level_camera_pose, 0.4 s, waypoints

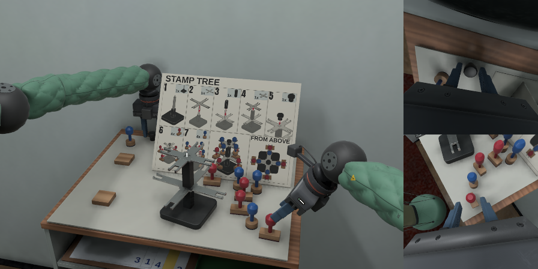R 177 625 782, -48 82 31, 54 0 84, 43. L -180 694 1293, 0 100 0, 98 0 -21, 39. Camera 726, -1 48 88, 100 1 0
R544656446452582531554500584043 L455674573500600500598500479039

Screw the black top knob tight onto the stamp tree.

R544656445 L455673573500600500598500479000
